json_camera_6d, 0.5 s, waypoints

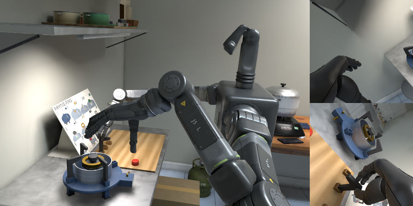R -267 167 1303, -39 88 26, -13 22 -97, 15, tips 15 31 125, 24 61 126, 6 61 126, -10 40 66, -21 39 59. L -110 97 676, -35 89 31, 92 38 -5, 96, tips 15 12 123, 21 -106 124, 4 -106 125, -13 -107 122, -28 -104 102. Base. Camera 1510, 5 -96 -28
{"right": {"position": [-0.267, 0.167, 1.303], "rotation": [0.909, 0.415, -0.027, -0.131, 0.222, -0.966], "gripper": 0.015, "thumb": [0.015, 0.031, 0.125], "index": [0.024, 0.061, 0.126], "middle": [0.006, 0.061, 0.126], "ring": [-0.010, 0.040, 0.066], "little": [-0.021, 0.039, 0.059]}, "left": {"position": [-0.110, 0.097, 0.676], "rotation": [0.158, -0.266, 0.951, 0.925, 0.377, -0.048], "gripper": 0.096, "thumb": [0.015, 0.012, 0.123], "index": [0.021, -0.106, 0.124], "middle": [0.004, -0.106, 0.125], "ring": [-0.013, -0.107, 0.122], "little": [-0.028, -0.104, 0.102]}, "base": [0.000, 0.000, 0.000]}

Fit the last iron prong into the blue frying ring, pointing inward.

{"right": {"position": [-0.267, 0.175, 1.306], "rotation": [0.908, 0.418, -0.034, -0.138, 0.222, -0.965], "gripper": 0.000, "thumb": [0.015, 0.039, 0.123], "index": [0.024, 0.052, 0.125], "middle": [0.006, 0.053, 0.125], "ring": [-0.010, 0.040, 0.066], "little": [-0.021, 0.039, 0.059]}, "left": {"position": [-0.110, 0.097, 0.676], "rotation": [0.158, -0.266, 0.951, 0.924, 0.378, -0.048], "gripper": 0.096, "thumb": [0.015, 0.012, 0.123], "index": [0.021, -0.106, 0.124], "middle": [0.004, -0.106, 0.125], "ring": [-0.013, -0.107, 0.122], "little": [-0.028, -0.104, 0.102]}, "base": [0.000, 0.000, 0.000]}
